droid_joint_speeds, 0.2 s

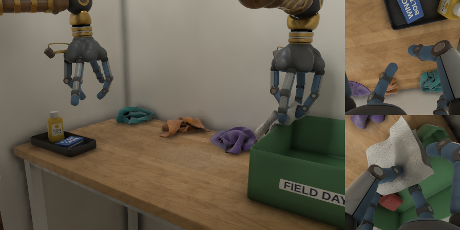R joints 22 19 -14 71 6 -89 85, 663 -358 155, 0 3 -100, -6 -100 -3, 9, tips 0 -11 179, 70 0 179, 0 18 182, -90 0 179. L joints -58 -18 41 109 10 -90 -41, 468 220 176, 8 0 -100, -50 87 -4, 36, tips 0 28 179, 146 0 158, 0 -28 179, -145 0 158. Torso joints 722. Base. Camera -181 -481 339, 83 50 -25, 52 -86 0

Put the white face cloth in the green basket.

[0.09, 0.07, 0.08, -0.20, 0.09, 0.10, -0.20, 1.00, 0.000, 0.000, 0.000, 0.000, 0.000, 0.000, 0.001, -0.005, -0.001, 0.000, 0.000, 0.000, 0.00, 0.00, 0.00, 0.00, 0.00, 0.00, 0.00, 0.81, 0.000, 0.000, 0.000, 0.000, 0.000, 0.000, 0.000, 0.000, 0.000, 0.000, 0.000, 0.000, 0.000, 0.000, 0.000, 0.00]
